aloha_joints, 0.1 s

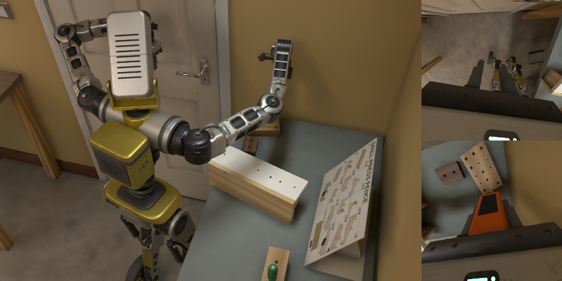R joints 85 24 -68 47 -105 100 -83, 603 -231 230, 1 5 -100, 97 25 2, 42. L joints 125 57 -108 111 -69 94 52, 390 250 318, 0 0 -100, 0 -100 0, 31. Torso joints 469. Base. Camera -708 -826 1445, 56 41 -73, 54 -84 -5
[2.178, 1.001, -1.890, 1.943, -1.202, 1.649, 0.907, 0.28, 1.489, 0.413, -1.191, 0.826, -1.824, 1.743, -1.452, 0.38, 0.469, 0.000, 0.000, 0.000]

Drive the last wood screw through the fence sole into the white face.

[2.178, 1.003, -1.889, 1.945, -1.202, 1.649, 0.909, 0.28, 1.486, 0.396, -1.214, 0.810, -1.844, 1.744, -1.453, 0.29, 0.469, 0.000, 0.000, 0.000]
